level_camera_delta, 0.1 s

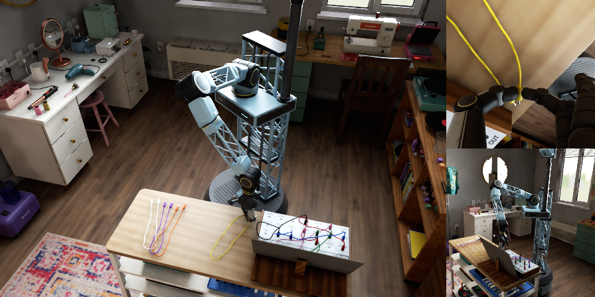R 111 1381 1161, -2 100 5, -33 -6 94, 4, tips 0 -16 157, 30 108 169, 0 11 160, -30 108 169. Base. Camera 1410, 0 63 77, 100 0 0

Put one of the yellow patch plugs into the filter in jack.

R501482500500500500496t500507496i500492505m500488493r500493504
